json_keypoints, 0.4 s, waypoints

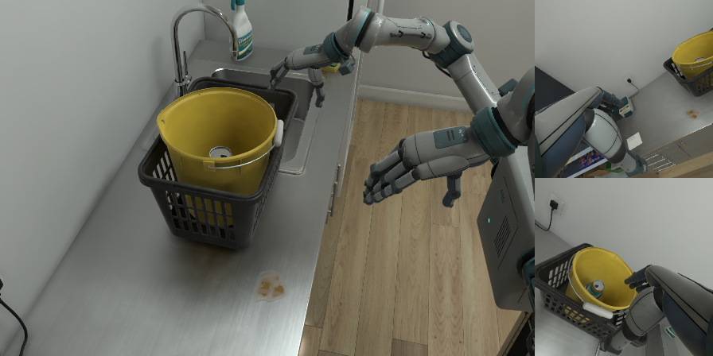R 578 -217 379, 15 -3 -99, 97 -19 15, 93, tips 15 -10 122, 22 103 119, 4 105 123, -13 106 119, -29 101 99. L 392 249 549, 13 0 -99, -99 0 -13, 93, tips 15 10 122, 21 -103 119, 4 -105 123, -13 -106 119, -28 -102 98. Camera 537 826 1100, 7 -72 -69, -99 -10 1
{"right": {"points": [560.3, -213.2, 498.1, 523.6, -206.0, 370.8, 633.3, -227.4, 388.2], "thumb": [15.3, -9.9, 122.1], "index": [21.5, 103.1, 119.2], "middle": [3.9, 105.1, 123.2], "ring": [-12.9, 106.0, 119.1], "little": [-28.6, 101.2, 98.6]}, "left": {"points": [376.0, 249.1, 667.8, 335.7, 249.2, 541.4, 447.8, 249.4, 556.3], "thumb": [15.0, 9.7, 122.0], "index": [21.3, -103.4, 119.1], "middle": [4.0, -104.9, 122.9], "ring": [-12.6, -105.6, 119.4], "little": [-28.3, -101.5, 98.4]}}

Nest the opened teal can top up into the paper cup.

{"right": {"points": [547.0, -214.1, 501.2, 509.0, -207.0, 374.3, 618.9, -228.4, 390.6], "thumb": [15.4, -9.9, 122.1], "index": [21.5, 103.3, 119.4], "middle": [3.9, 105.3, 123.1], "ring": [-12.8, 106.0, 119.1], "little": [-28.6, 101.3, 98.3]}, "left": {"points": [376.6, 249.4, 667.7, 336.3, 249.4, 541.3, 448.4, 249.7, 556.1]}}
